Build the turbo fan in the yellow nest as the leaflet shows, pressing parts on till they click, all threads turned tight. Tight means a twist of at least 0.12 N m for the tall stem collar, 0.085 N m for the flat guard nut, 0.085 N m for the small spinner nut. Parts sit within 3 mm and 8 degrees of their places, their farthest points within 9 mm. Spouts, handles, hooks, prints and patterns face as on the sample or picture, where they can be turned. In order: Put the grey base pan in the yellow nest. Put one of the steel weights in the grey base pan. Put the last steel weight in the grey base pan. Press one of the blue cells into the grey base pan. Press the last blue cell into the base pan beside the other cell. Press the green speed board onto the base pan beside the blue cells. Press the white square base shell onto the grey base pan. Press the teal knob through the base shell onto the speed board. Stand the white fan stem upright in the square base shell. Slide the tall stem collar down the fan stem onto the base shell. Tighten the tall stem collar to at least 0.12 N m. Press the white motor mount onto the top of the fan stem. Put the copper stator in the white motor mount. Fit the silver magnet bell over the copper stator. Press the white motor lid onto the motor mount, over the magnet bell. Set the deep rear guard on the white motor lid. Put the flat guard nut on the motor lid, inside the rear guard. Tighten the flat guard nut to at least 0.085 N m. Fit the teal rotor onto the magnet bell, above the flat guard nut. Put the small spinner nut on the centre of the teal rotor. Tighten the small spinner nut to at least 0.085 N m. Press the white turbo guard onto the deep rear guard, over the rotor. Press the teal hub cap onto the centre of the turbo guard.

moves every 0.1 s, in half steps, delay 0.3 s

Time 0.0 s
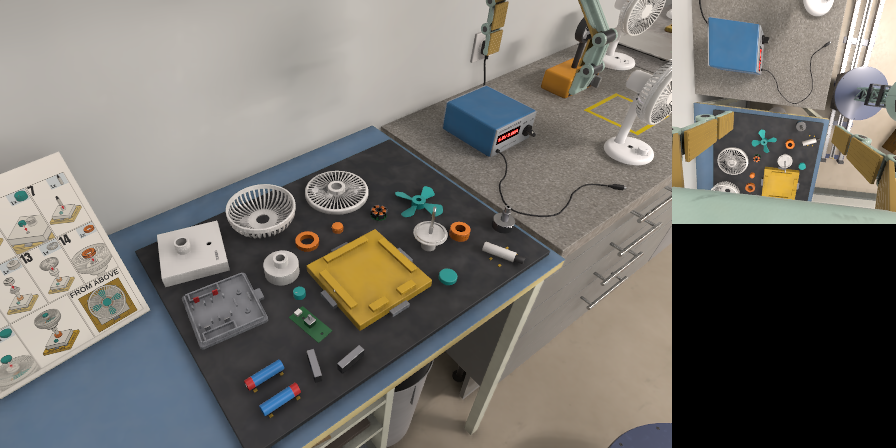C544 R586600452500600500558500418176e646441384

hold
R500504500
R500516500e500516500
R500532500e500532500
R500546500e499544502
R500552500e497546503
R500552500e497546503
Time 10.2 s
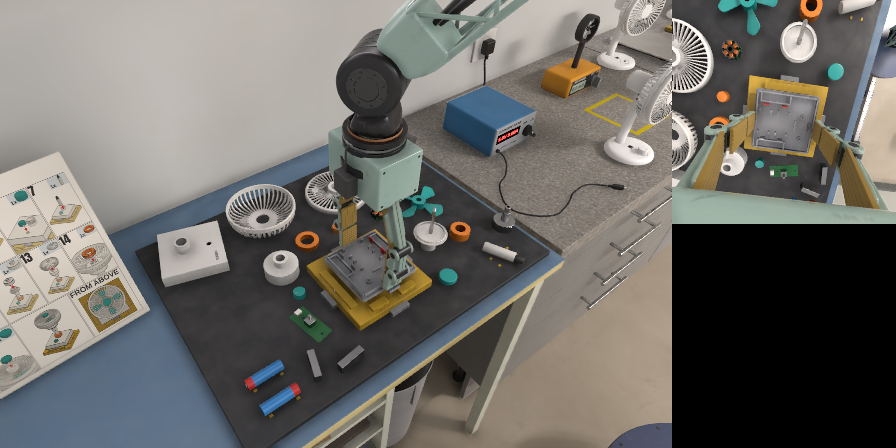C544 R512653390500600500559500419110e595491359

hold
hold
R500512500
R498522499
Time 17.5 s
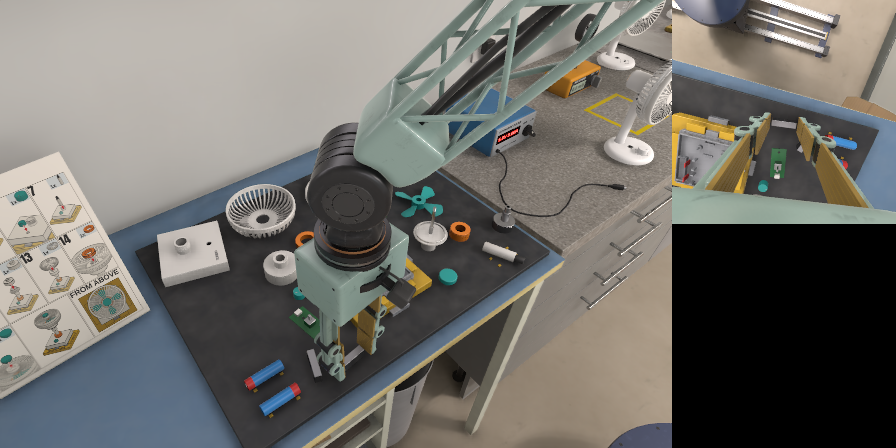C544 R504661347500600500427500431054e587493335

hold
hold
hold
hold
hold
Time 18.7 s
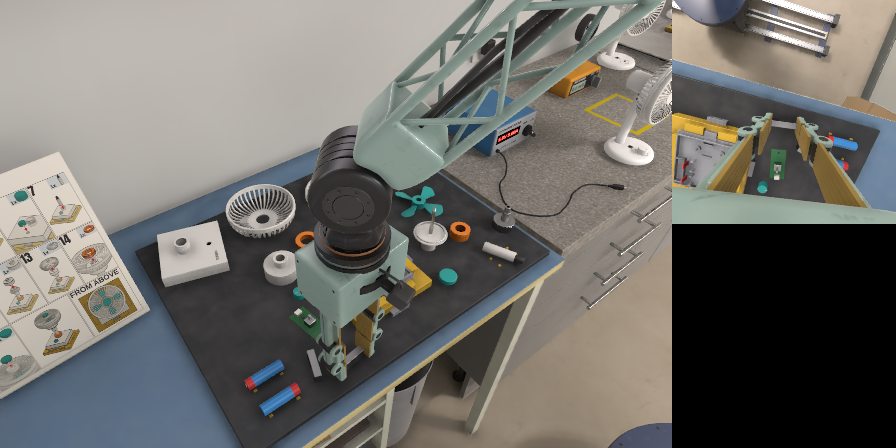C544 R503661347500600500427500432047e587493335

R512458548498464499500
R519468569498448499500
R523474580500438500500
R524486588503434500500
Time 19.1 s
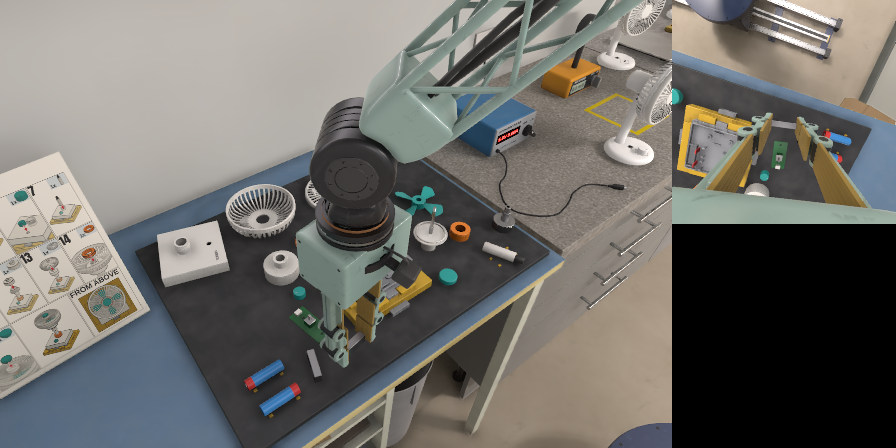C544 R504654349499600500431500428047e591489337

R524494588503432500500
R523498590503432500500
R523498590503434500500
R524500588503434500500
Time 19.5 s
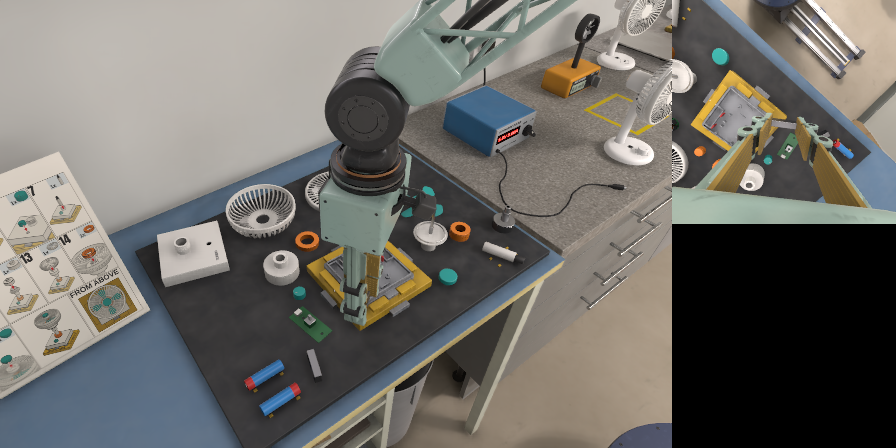C544 R508648363499600499463499407047e596486345

R524502586503434500500
R522504582503436500500
R519508572503444500500
R514512552503460500500
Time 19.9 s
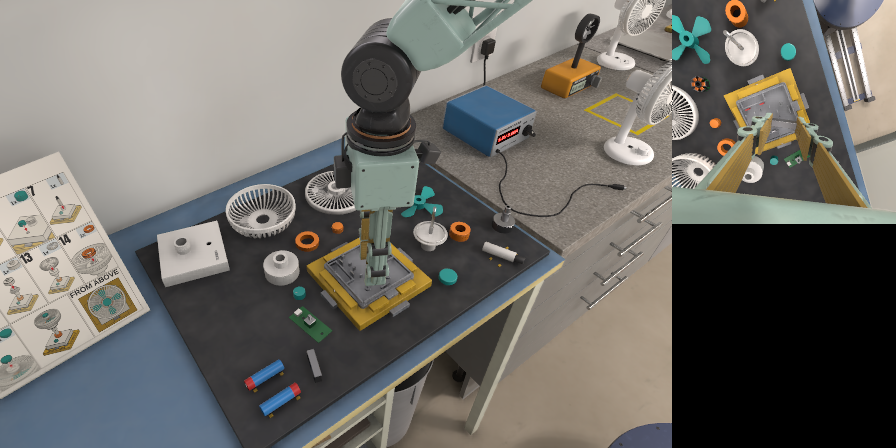C544 R514647384499600499517499401047e599486356

R509510533503474500500
R503506515
R501500506503496500500
hold
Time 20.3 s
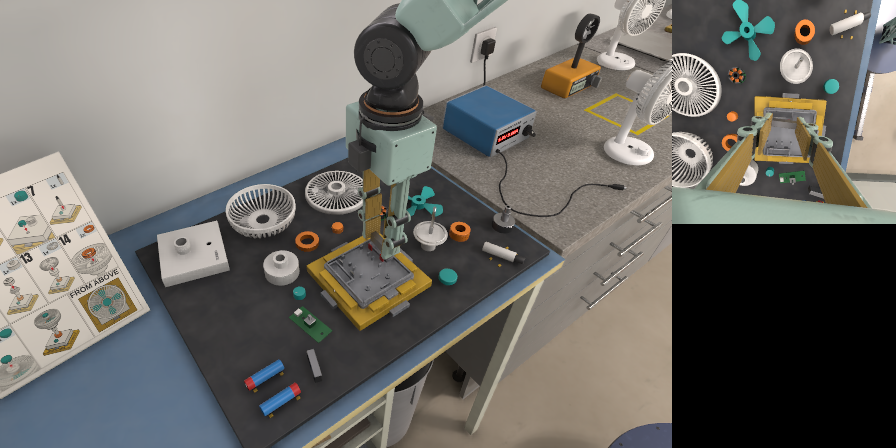C544 R518649399499600498554499416047e601488364

hold
hold
hold
hold
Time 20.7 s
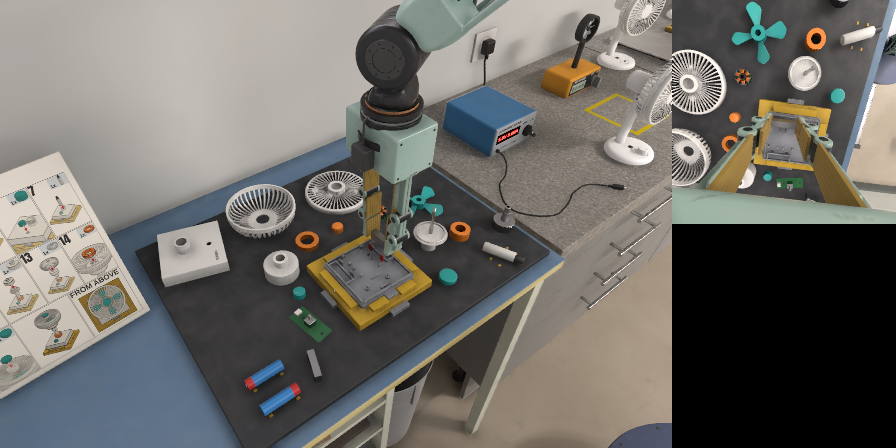C544 R518650401500600500559500419047e600488365

R500510500
R500520500
R498524499
R501518498
R501512498
R500510500
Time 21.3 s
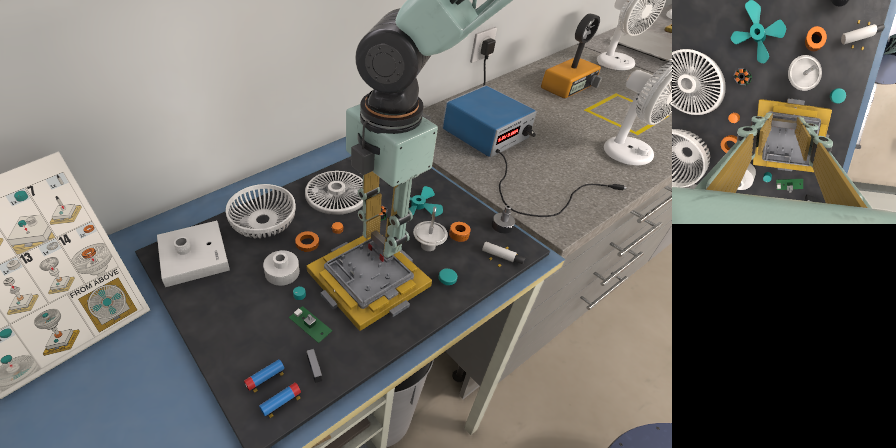C544 R518652401500600500559500419047e600489365

hold
hold
hold
R500500500499500502510
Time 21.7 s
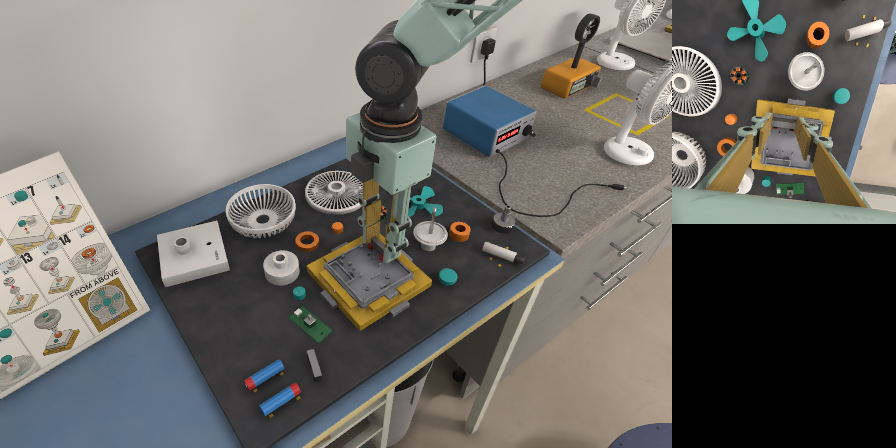C544 R518655401500600500558500419047e598491366

R500500500499500502508
hold
hold
hold
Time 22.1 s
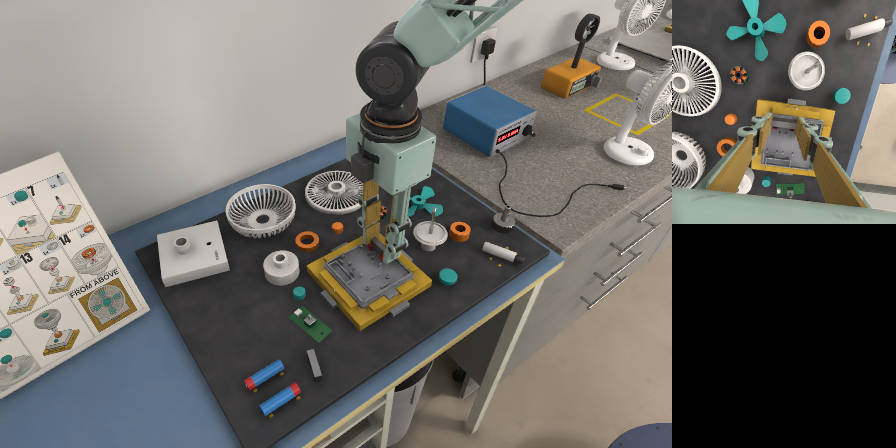C544 R518655401499600499558500419047e598491366

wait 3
R500494500
R500486500
R498474493
R493468484500502500500
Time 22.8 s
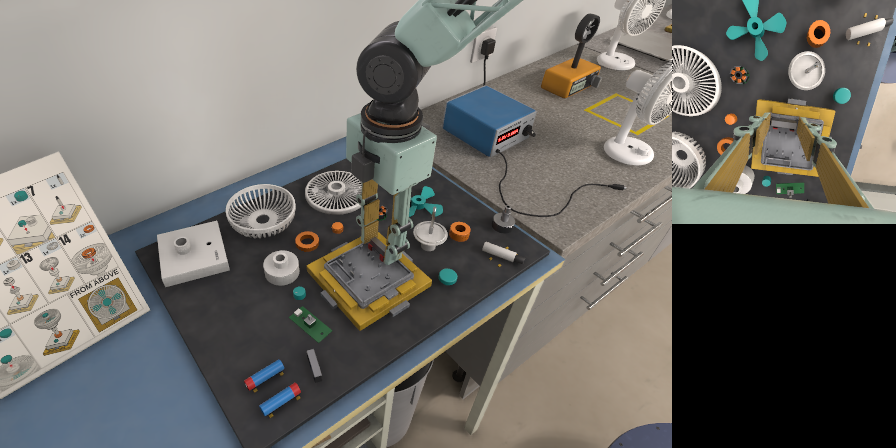C544 R518655401499600499558500419055e598491366

R482470462501506498500
R471478443501510498500
R460492425501512498500
R455500415500514500500
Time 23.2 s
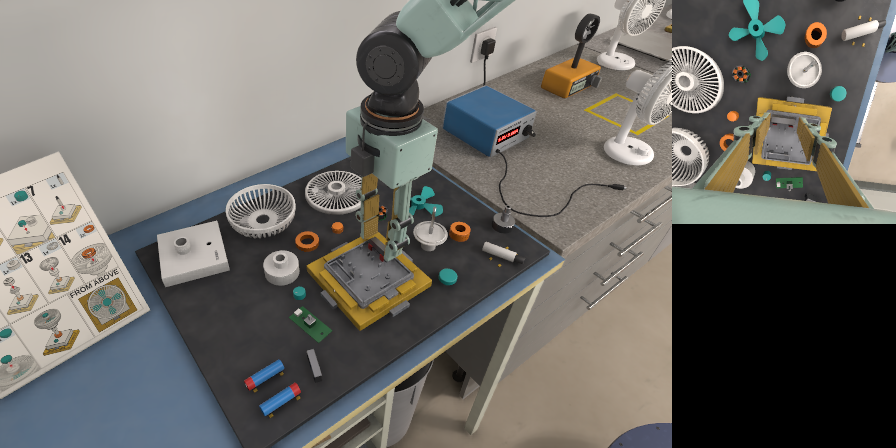C544 R518651399499600499558500419055e600488364

R453506408500514500500
R454506407497514500500
R454508407497514500500
R454512410499514502500
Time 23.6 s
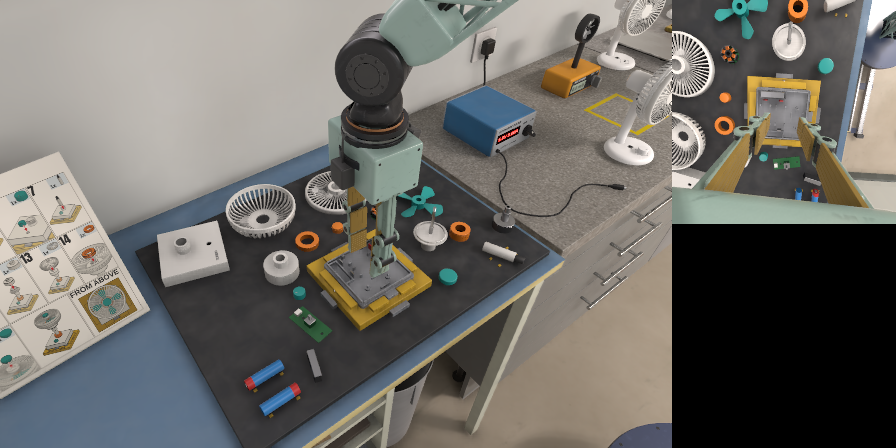C544 R510648385500600501551501414055e597488355

R453516408499512502500
R453514411499512502500
R458516418497512500500
R465516426497512503500
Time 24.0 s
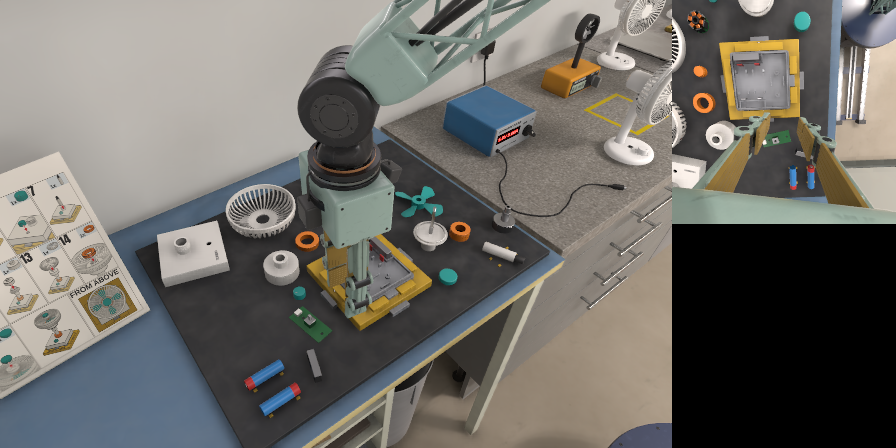C544 R501650366501600501542501409055e590492345

R471514446497508503500
R482506465497504503500
R491504485
hold
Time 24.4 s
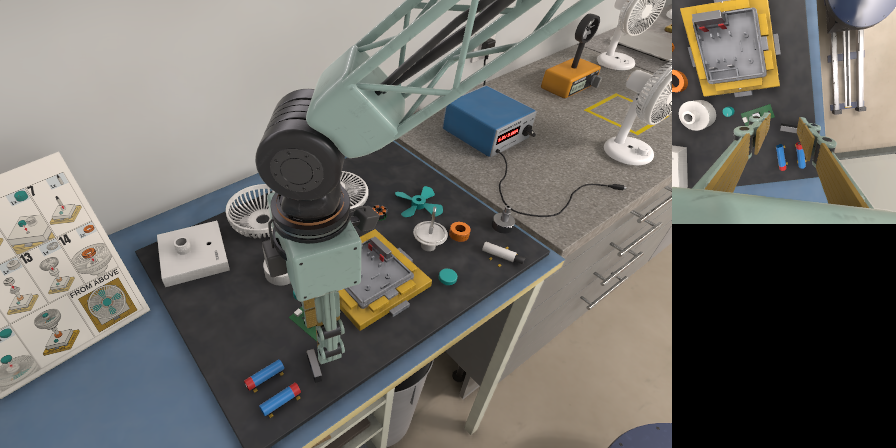C544 R492653349501600501533501406055e584497336

hold
hold
hold
hold
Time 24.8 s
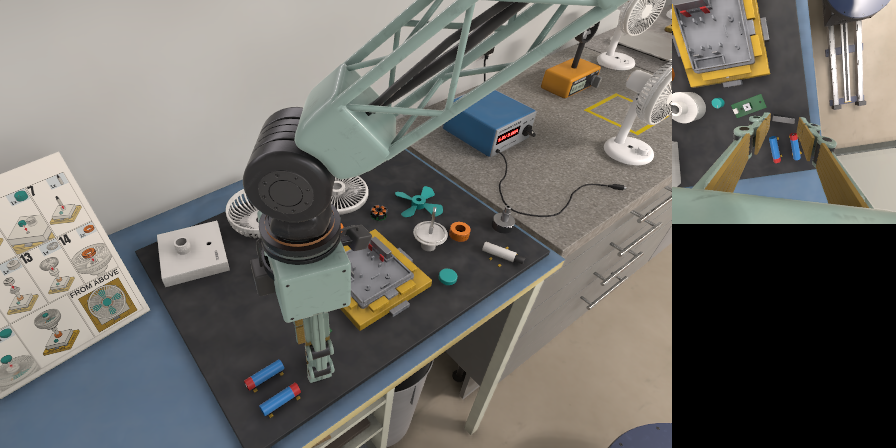C544 R489654344500600501532501405055e583498333

hold
R500518500500502500500
R499536502
R499540502
R500526500
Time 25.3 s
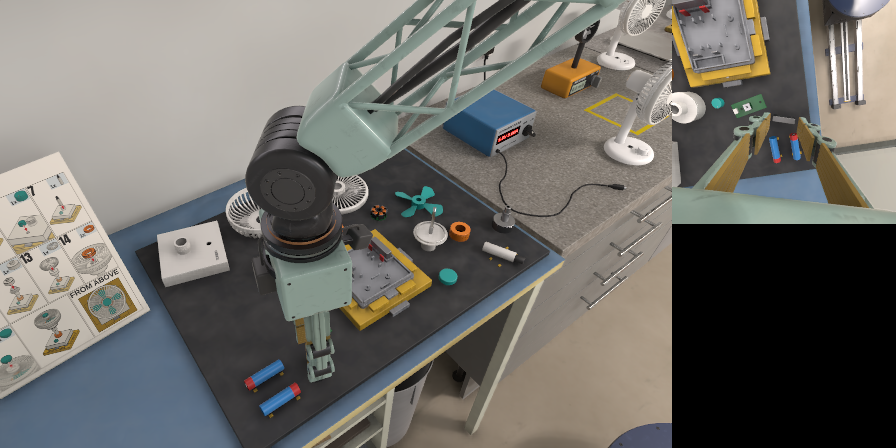C544 R489654344500600500532500405055e583498333

R500510500500500500500
hold
hold
hold
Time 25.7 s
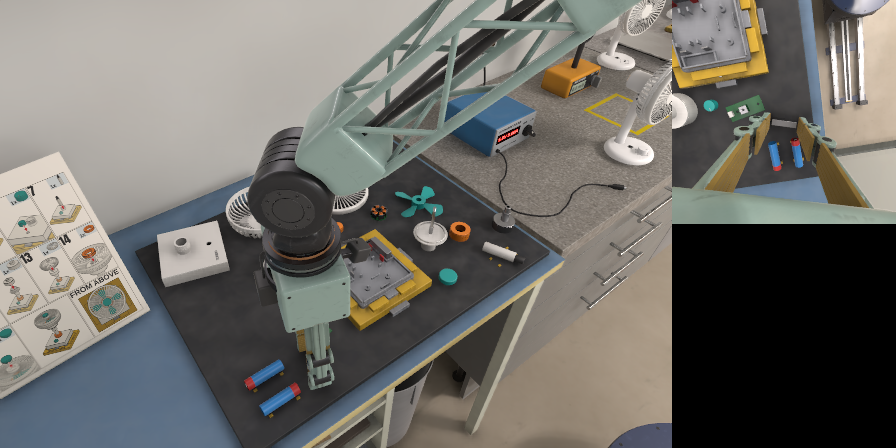C544 R489660345500600500531500405055e580501334

R500500500500500500487
hold
hold
hold
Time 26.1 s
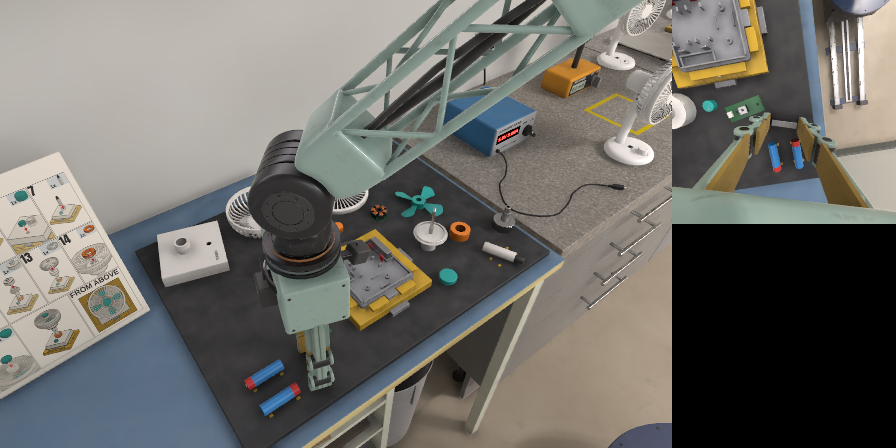C544 R489661345500600500531500405055e580501334

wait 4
R500494500
R500486503
R503470515500498500500
R508460532500494500500
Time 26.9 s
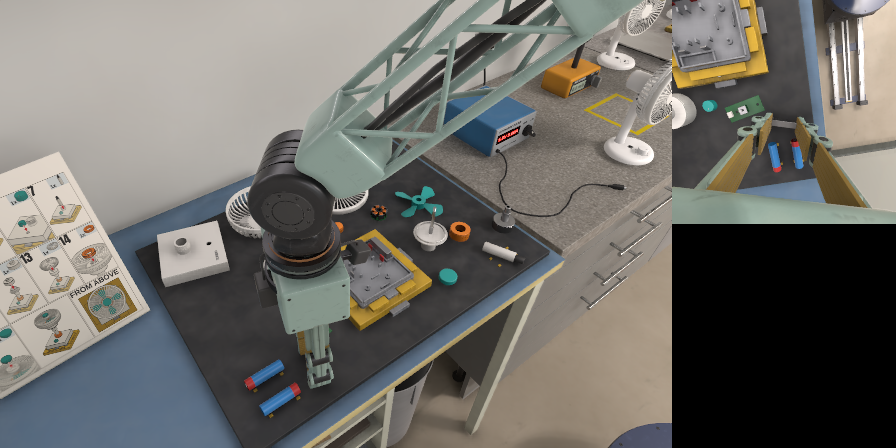C544 R489661345500600500531500405047e580501334

R513456554500488500500
R516460572498486499500
R521468586498484499500
R520476593501482498500
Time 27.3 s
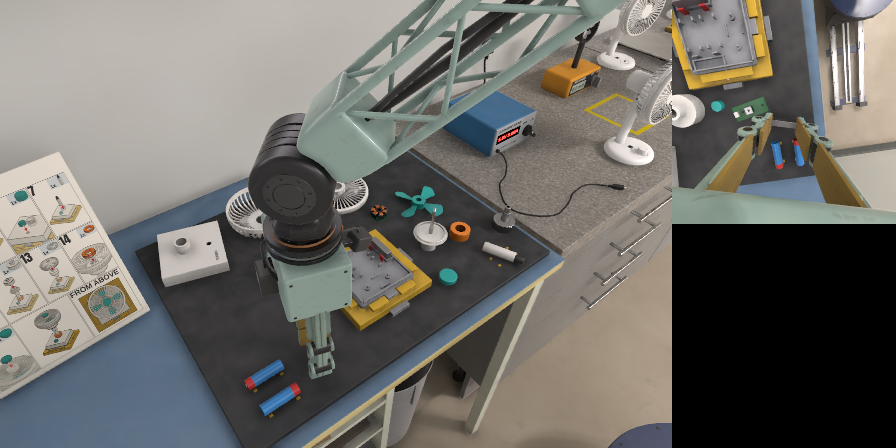C544 R490656347500600500533500406047e582499335

R522482597503480500500
R523490596503480500500
R523498590501482498500
R519506579501484498500
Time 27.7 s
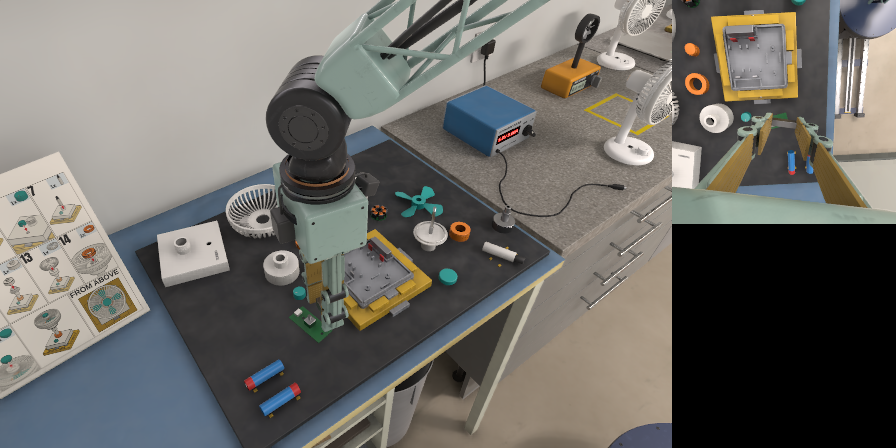C544 R494649364500600499544499410047e587495345

R512510556503488500500
R508508535503492500500
R503504515
R501502506503500500500
